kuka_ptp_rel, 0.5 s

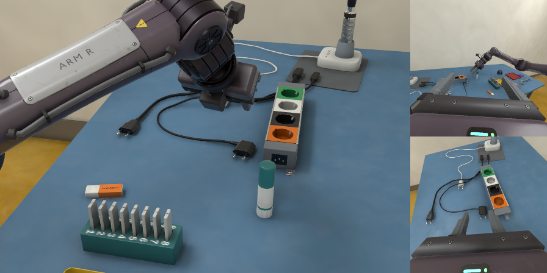R joints 65 50 -44 69 -71 1 -123, 678 -285 142, 49 49 -72, 67 -74 -5, 46. L joints 30 90 -22 127 -8 32 -85, 468 131 358, 37 -93 -7, -93 -37 4, 110. Torso joints 642. Camera 307 -938 536, 38 76 -53, 89 -45 -1

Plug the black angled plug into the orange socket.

R: PTP_REL {A1 1.14, A2 -7.85, A3 -7.16, A4 -9.83, A5 4.23, A6 -5.89, A7 -3.96}
L: PTP_REL {A1 -0.07, A2 0.30, A3 -0.04, A4 0.15, A5 0.37, A6 -0.02, A7 0.16}
